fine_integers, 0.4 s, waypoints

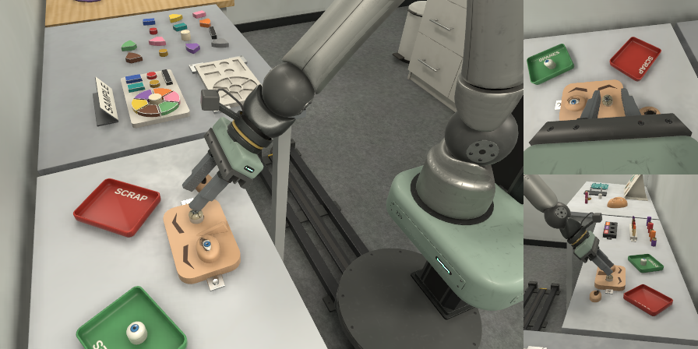R 561 -69 66, 72 0 -70, 0 -100 0, 38. Camera 619 379 513, -27 -68 -68, -93 37 0
56102,-6901,6553,-28913,76,-12244,3769

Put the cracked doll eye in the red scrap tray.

56432,-6018,6083,-28868,20,-12296,3769
